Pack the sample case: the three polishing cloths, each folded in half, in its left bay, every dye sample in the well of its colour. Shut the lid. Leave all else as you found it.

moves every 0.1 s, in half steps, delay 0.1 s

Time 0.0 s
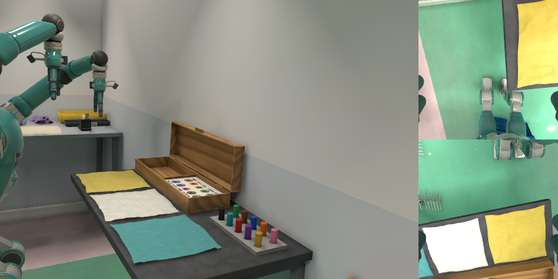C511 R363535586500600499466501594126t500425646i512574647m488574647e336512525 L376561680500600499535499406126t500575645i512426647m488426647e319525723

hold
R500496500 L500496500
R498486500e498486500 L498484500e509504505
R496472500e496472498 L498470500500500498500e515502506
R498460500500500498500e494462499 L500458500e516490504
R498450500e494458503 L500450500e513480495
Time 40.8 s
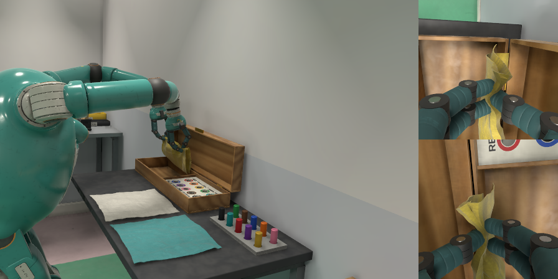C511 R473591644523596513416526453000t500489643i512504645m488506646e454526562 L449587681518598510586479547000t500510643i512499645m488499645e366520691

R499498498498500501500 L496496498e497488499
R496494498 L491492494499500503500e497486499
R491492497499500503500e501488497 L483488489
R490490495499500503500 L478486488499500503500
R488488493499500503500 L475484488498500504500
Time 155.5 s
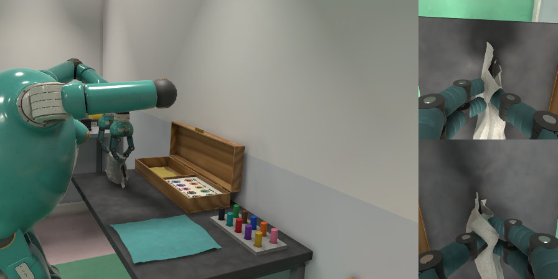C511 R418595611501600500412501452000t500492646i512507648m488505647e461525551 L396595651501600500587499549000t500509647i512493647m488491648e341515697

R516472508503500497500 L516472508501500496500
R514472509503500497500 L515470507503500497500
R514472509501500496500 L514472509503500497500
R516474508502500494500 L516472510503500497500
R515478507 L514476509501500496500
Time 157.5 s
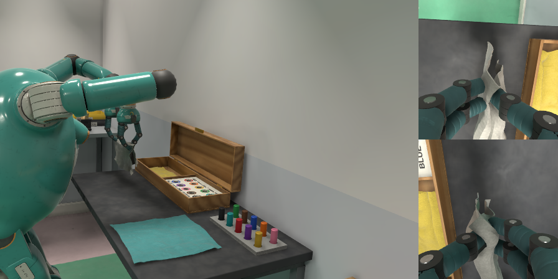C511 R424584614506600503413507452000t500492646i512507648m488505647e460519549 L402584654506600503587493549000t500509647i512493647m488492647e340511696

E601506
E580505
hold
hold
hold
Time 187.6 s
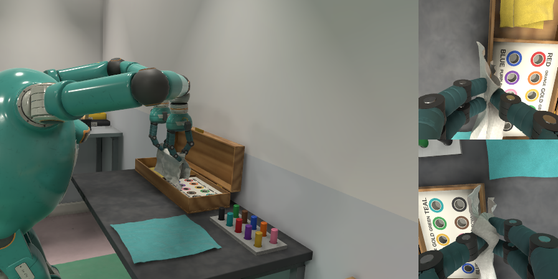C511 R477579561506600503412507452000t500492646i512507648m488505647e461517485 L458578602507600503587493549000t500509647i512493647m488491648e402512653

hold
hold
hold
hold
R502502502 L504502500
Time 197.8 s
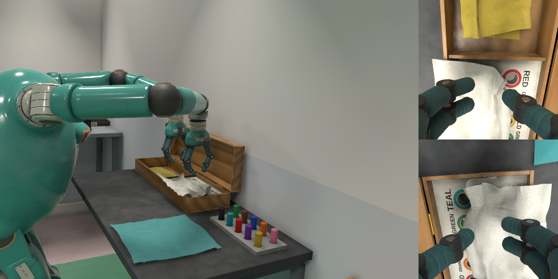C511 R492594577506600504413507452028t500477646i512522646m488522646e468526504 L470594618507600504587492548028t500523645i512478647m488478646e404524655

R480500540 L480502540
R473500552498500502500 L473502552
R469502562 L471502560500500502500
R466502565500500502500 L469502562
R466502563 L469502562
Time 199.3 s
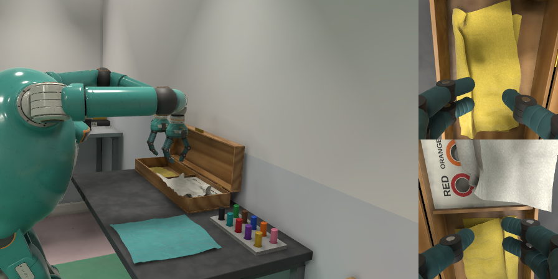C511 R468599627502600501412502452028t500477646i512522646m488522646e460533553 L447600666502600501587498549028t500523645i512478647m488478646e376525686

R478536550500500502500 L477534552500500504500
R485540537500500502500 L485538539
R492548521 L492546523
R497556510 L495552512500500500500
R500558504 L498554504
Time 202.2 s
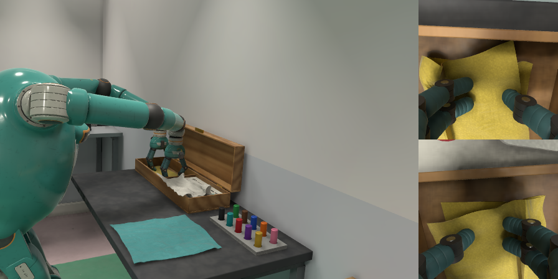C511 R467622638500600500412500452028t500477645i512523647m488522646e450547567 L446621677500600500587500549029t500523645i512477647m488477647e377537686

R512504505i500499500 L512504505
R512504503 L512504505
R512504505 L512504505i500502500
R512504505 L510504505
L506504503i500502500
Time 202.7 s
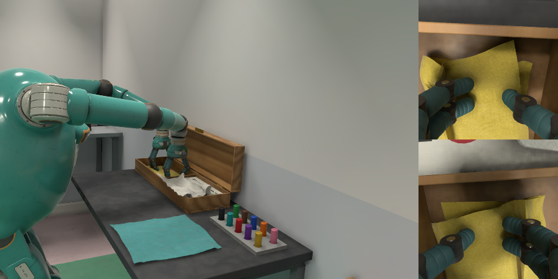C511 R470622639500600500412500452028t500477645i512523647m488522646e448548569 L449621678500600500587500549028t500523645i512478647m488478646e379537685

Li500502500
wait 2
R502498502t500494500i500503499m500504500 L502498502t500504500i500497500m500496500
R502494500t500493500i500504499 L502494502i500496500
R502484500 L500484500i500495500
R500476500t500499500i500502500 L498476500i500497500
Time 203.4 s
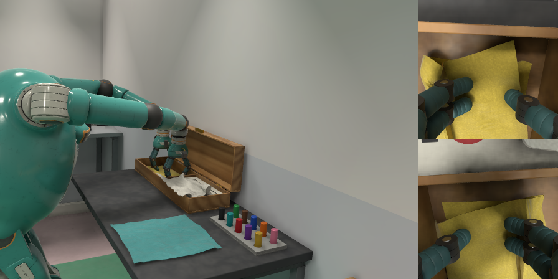C511 R470620639500600500412500452037t500471645i512526646m488525646e449547569 L449620678500600500587500549034t500527645i512475647m488475646e379537685

R496474500t500501500 L496476498i500499500
R492480497t500502500i500500501 L494482496
R491488493 L490488495
R487492491 L485494493
R479494488 L479496488
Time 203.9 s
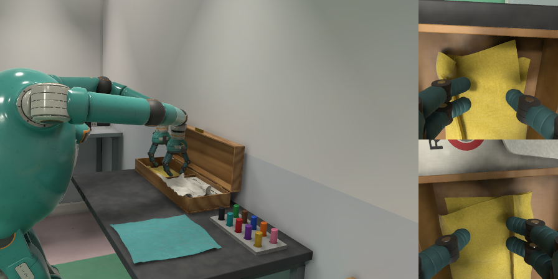C511 R468615638500600500412501452037t500473645i512526647m488526646e451544566 L447615677501600500587499549036t500527645i512474647m488475646e376533687

R475496486 L475498488
R473498486 L475498488
R475500486 L475500488
R481500488 L481500490
R487500493 L487502493
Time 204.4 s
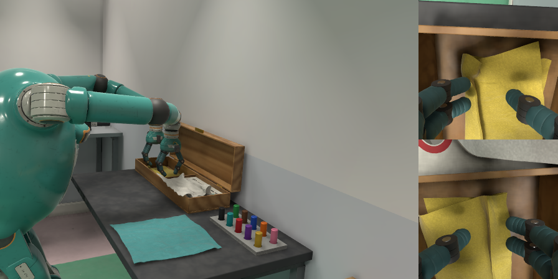C511 R462615634501600501412501452036t500473645i512526647m488526646e455542561 L441614673501600500587499549036t500527645i512474647m488475646e372532689

R492500497
hold
hold
L500500498
R500502500
R500506500 L500504498
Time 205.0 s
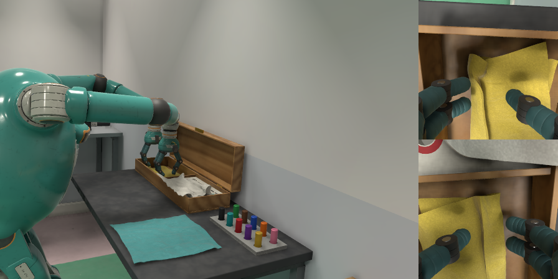C511 R461615634500600500412500452036t500473645i512526647m488526646e455542560 L440614673501600500587499549036t500527645i512474647m488475646e371531690

R500510498 L498508498
R498514498 L498516498
R498518500500500498500 L498518498500500498500
R496522500 L496520498
R496522500 L496518498
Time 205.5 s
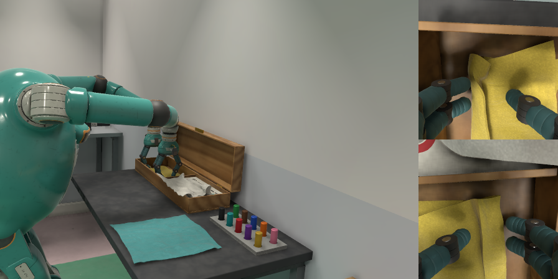C511 R460619634501600500412501452036t500473645i512526647m488526646e455544561 L439618672501600500587499549036t500527645i512474647m488475646e371533690

R498518498502500498500 L498516498
R500512498 L498514498500500498500
R498508498500500500500 Lm500499501
Lm500498501
hold
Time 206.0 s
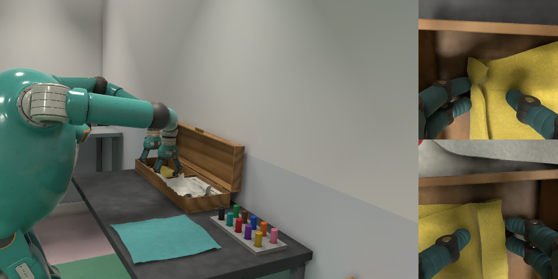C511 R460621633501600501412502452036t500473645i512525647m488525646e455546560 L439620672502600500587498549035t500527645i512475647m488475647e371534690

hold
Rt500505500i500495500m500496500 Lt500495500i500505500m500505500
hold
Rt500505500i500495500m500496500 Lt500495500i500505500m500506500
Rt500505500i500495500m500496500 Lt500495500i500505500m500505500
Rt500505500i500495500m500496500 Lt500495500i500505500m500505500
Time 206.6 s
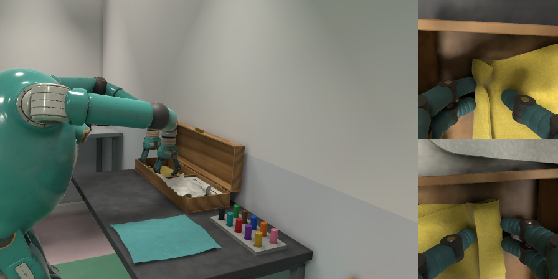C511 R460622633501600501412501452024t500479645i512519647m488520646e455546560 L439621672502600500587498549023t500521645i512481647m488481647e371535690

Rt500505500i500495500m500496500 Lt500495500i500505500m500506500
Rt500505500i500494500m500496500 Lt500495500i500505500m500505500
Rt500505500i500494500m500496500 Lt500495500i500505500m500506500
Rt500505500i500494500m500496500 Lt500495500i500505500m500506500
Rt500505500i500494499m500496500 Lt500495500i500505500m500506500
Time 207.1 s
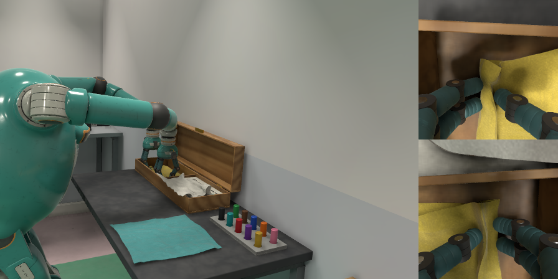C511 R460622633502600501412502452009t500487645i512511647m488514646e455546560 L439621672502600501587498549008t500513646i512488647m488489647e371535690

Rt500505500i500494499m500496500 Lt500495500i500505500m500506500
Rt500505500i500495500m500496500 Lt500495500i500505500m500507499
Rt500505500i500496500m500496500 Lt500494500i500506500m500508499
Rt500505500i500495500m500495500 Lt500494500i500506500m500508499
Rt500506500i500494500m500495500 Lt500498499i500508499m500505498
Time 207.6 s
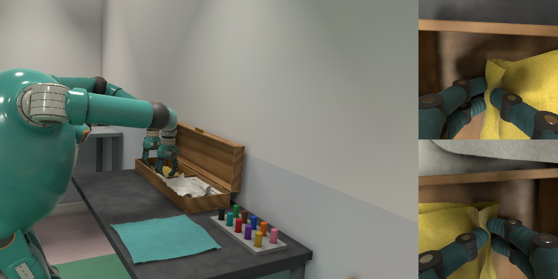C511 R460621633502600501412502452000t500492646i512506647m488510647e455546560 L439621672502600501587498549001t500510647i512492648m488492649e371534690

Rt500502499m500495500 Lt500491496i500508497m500509496
Rm500494500 Lt500481491i500515493m500517492
Ri500496498m500493499 L500502500t500473485i500521488m500523488
Rm500492499 Lt500471483i500523487m500524487
Rt500509496i500492496m500494497
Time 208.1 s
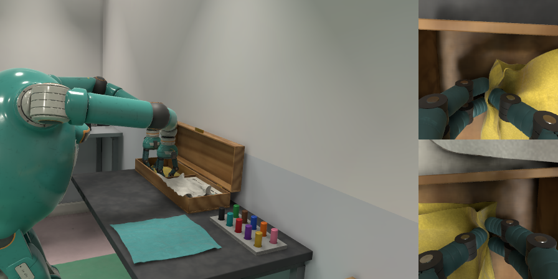C511 R460621633502600501412502452000t500490647i512505648m488506648e455546560 L439621672502600501587498549000t500509646i512494648m488495648e371534690

Rt500518491i500485493m500488493
Rt500526485i500478488m500481489
Rt500528484i500477488m500480489
Ri500478488
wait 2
R502500500 L500500502
R502496500 L502494502
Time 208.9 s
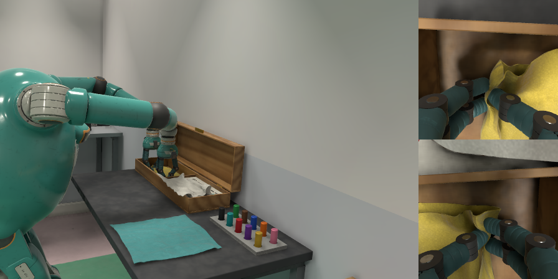C511 R460621634502600501412502452000t500492646i512502647m488503646e455545560 L439620672502600501587498549000t500508646i512494648m488495648e371534690

R504488502 L504486504
R506478503m500482490 L506480504
R510472503 L507472507
R512468503 L509468507
R512466505 L509466507
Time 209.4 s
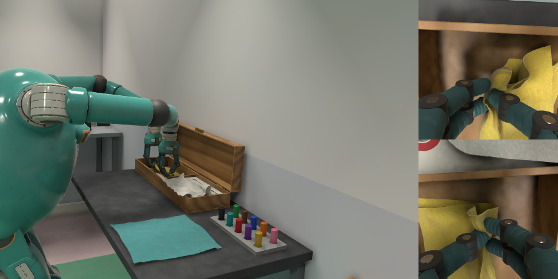C511 R462615635502600501412502452000t500492646i512502647m488504646e455542561 L441614673502600501587498549000t500508646i512495647m488495648e371532690

R512466505 L511468507502500500500e504478494
R514468505500500498500 L513468509
R516466505 L515466509
R517468508500500498500 L513468511500500498500
R517468508 L515466511
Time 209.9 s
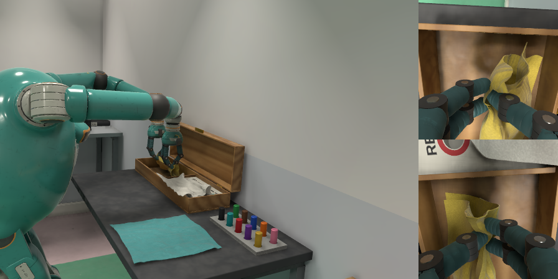C511 R465606637503600502413503452000t500492646i512502647m488504646e454537562 L444605675503600501587497548000t500508646i512495647m488495648e372527689

R515468507500500498500 L515468511502500498500
R516468505 L513468509
R514468505500500498500 L511466509
R510466505 L509468509
R506468503500500498500 L505468506502500498500
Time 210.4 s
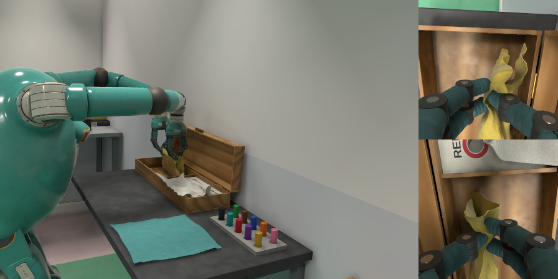C511 R469597639504600502413505451000t500492646i512502647m488504646e453533564 L448597677504600502587495548000t500508646i512495647m488495648e373524688

R504468500 L500468502
R498466496500500498500 L494464499
R495464494 L490464497
R489462491 L486462495
R485462489 L482462494500500498500
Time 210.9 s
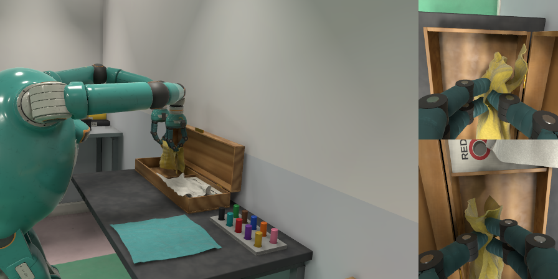C511 R468587638505600503413506451000t500492646i512502647m488504646e454527562 L447587676505600503587494548000t500508646i512495647m488495648e371519688

R481464486500500498500 L479464492
R479468484 L477468490
R479474484 L475474490
R479480484500502500500 L475480490502498500500
R477488484 L475488490
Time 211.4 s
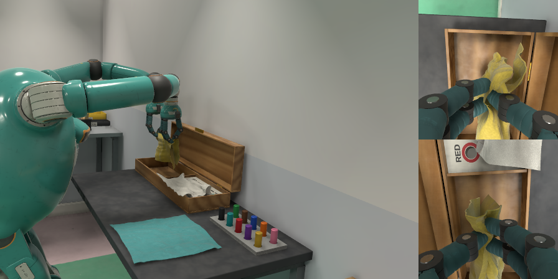C511 R462580635506600504413507452000t500492646i512502647m488504646e456522558 L441579673506600503587493548000t500508646i512495647m488495648e365515690

R477494482 L473494490500500500500
R475498484 L471498489
R473498482 L471498489
R474498480 L469498487
R472498480e505486486 L467498485e477486506
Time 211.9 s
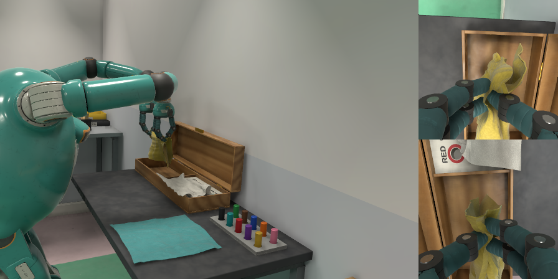C511 R455578631506600504413507452000t500492646i512502647m488504646e458521554 L434578669507600503587493548000t500508646i512495647m488495648e360513692

R470500479 L465500485
R468500477 L463500485
R470500479498500500500 L465500487
R475500482 L471500487
R483502485 L479500492
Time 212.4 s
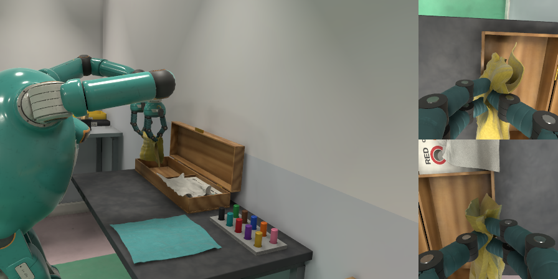C511 R446578627506600504413507452000t500492646i512502647m488504646e459518551 L425578665507600503587492548000t500508646i512495647m488495648e354511693

R489502489 L486500497
L492500499
hold
hold
hold
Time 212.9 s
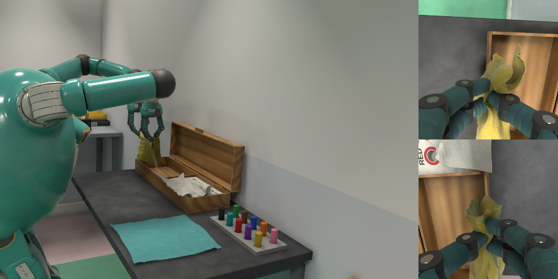C511 R445578626506600504413507452000t500492646i512502647m488504646e460518551 L424578664507600503587493548000t500508646i512495647m488495648e353511694

hold
hold
hold
E503500
E520500
E550500
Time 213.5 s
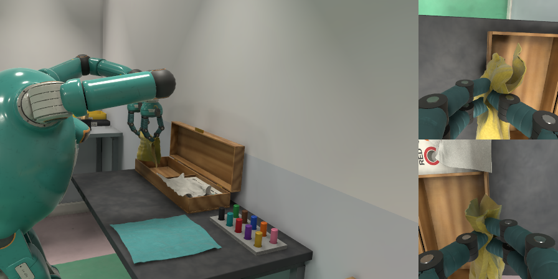C511 R445578626506600504413507452000t500492646i512502647m488504646e460518551 L424578664507600503587493548000t500508646i512495647m488495648e353511694

E585500
R501502496 E612500
E623500
E617500
E593500
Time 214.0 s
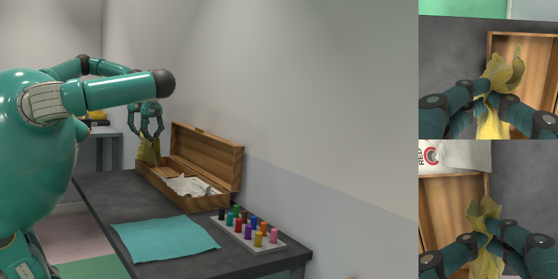C511 R445578625506600504413507452000t500492646i512502647m488504646e460518551 L424578664507600503587493548000t500508646i512495647m488495648e353511694

R502502497 E558500
hold
hold
hold
hold
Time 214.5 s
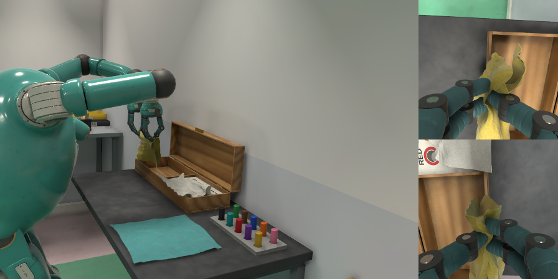C511 R445578625506600504413507452000t500492646i512502647m488504646e460518551 L424578664507600503587493548000t500508646i512495647m488495648e353511694

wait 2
R500502497 L494500502
R499502496 L493502501
R496504493 L489502499
R495504491 L486502496
R493506492 L482502495
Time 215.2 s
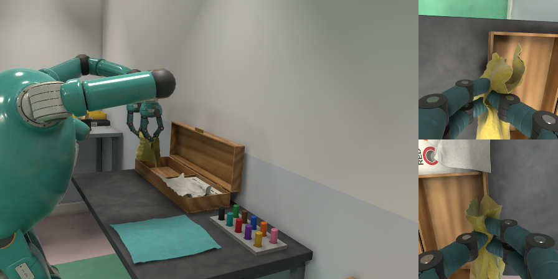C511 R444578625506600504413507451000t500492646i512502647m488504646e460518550 L422578663507600503587493548000t500508646i512495647m488495648e352511694

R496508493 L482502495
R498510494 L483504496
R500510494 L487504498
R502512496 L492506499
R502512496 L493506501
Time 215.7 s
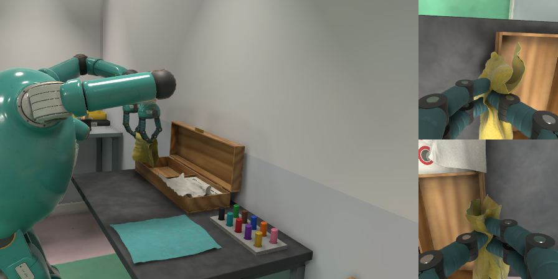C511 R442580624506600504413507452000t500492646i512502647m488504646e460519550 L419579661507600503587493548000t500508646i512495647m488495648e350511694

R502514496 L494510502
R502514496 L497512503
R502516496 L497516503
R503516495 L497518503
R505516496 L497518503
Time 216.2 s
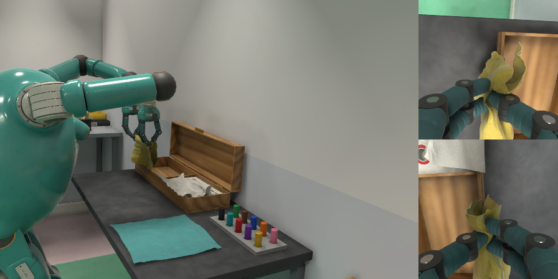C511 R442583624506600504413507451000t500492646i512502647m488504646e460521550 L419582661507600503587493548000t500508646i512495647m488495648e351512695

R503514497 L497516503
R503512497 L497512503
R502508496 L497508503
hold
hold
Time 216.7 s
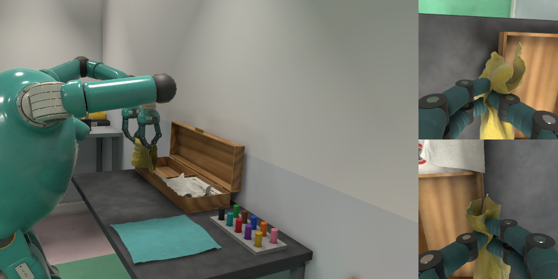C511 R442585624506600504413507451000t500492646i512502647m488504646e460522551 L419585661507600503587493548000t500508646i512495647m488495648e351513695

L498502504
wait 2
R506502498
R507502499 L500502503
R510502499 L502502506
R511504501 L504504507
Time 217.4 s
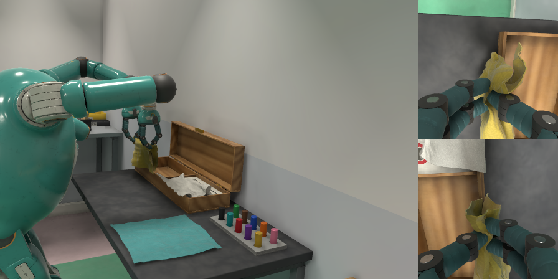C511 R443585625506600504413507451000t500492646i512502647m488504646e460522551 L419585661507600503587493548000t500508646i512495647m488495648e351513695

R513504502 L507506508
R513504502 L507508508
R513506502 L507508508
R511506501 L507508508
R510508499 L504508507
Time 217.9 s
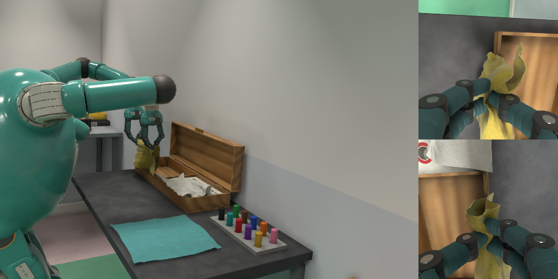C511 R445586626506600504413507451000t500492646i512502647m488504646e460523551 L421587662507600503587493548000t500508646i512495647m488495648e353514695

R510510499 L504510507
R508512501 L504510507
R508514501 L504510507
R507514499 L502510506
R506514498 L501510504
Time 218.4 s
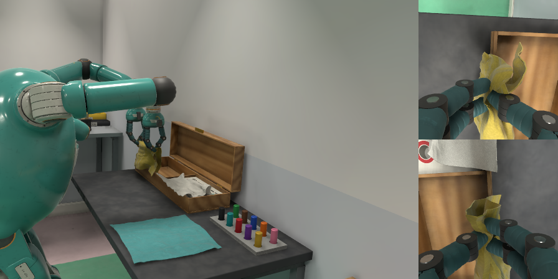C511 R447589627506600504413507451000t500492646i512502647m488504646e460525552 L423589663507600503587493548000t500508646i512495647m488495648e354516695

R505512496 L500508503
R503508497 L500506503
L498504504
R503504497
hold
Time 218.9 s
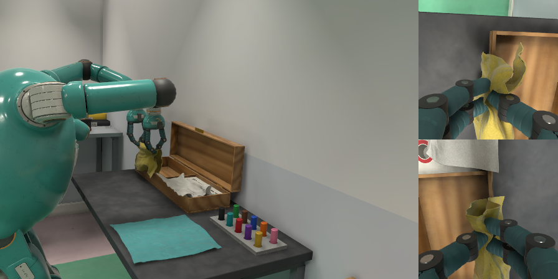C511 R447590627506600504413507451000t500492646i512502647m488504646e460525552 L423590664507600503587493548000t500508646i512495647m488495648e355516695

hold
hold
hold
hold
hold
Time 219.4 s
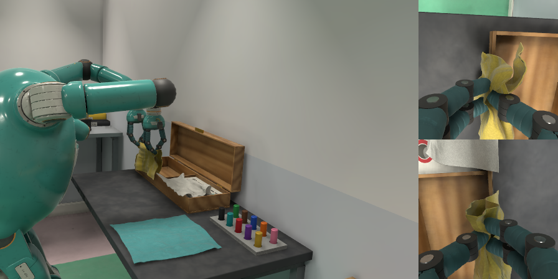C511 R447591627506600504413507451000t500492646i512502647m488504646e460525552 L423590664507600503587493548000t500508646i512495647m488495648e355516695

hold
hold
hold
hold
hold
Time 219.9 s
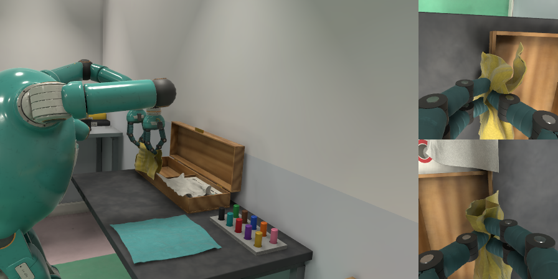C511 R447591627506600504413507451000t500492646i512502647m488504646e460525552 L423590664507600503587493548000t500508646i512495647m488495648e355516695

L500502503
R506504498 L501504504
R507508499 L502508506
R510510502 L507510508
R513510502 L509510511e506498498
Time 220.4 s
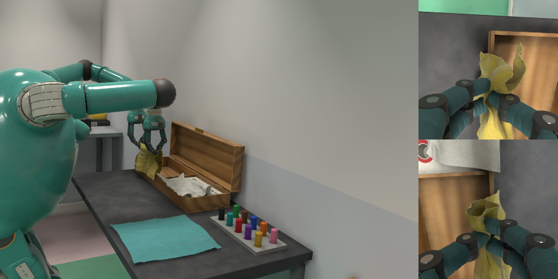C511 R448592628506600504413507451000t500492646i512502647m488504646e460526553 L425591664506600503587493548000t500508646i512495647m488495648e356517695

R515510502 L512508511
R517510504500502497500 L514508509502500499500
R517510504 L512510511
R515508505500500497500 L513508512502500499500
R518508505500500497500 L513506512502498496500
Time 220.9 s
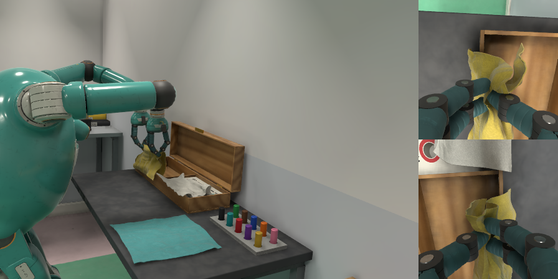C511 R452593629507600505413508452000t500492646i512502647m488504646e460527553 L429593666507600504587492548000t500508646i512495647m488495648e358518694

R518508505500500497500 L515508511
R515508505500500497500 L515508511502500499500
R514510504500502497500 L512508511502500499500
R514512504500502497500 L511510509
R514512504500500497500 L511512509502500499500
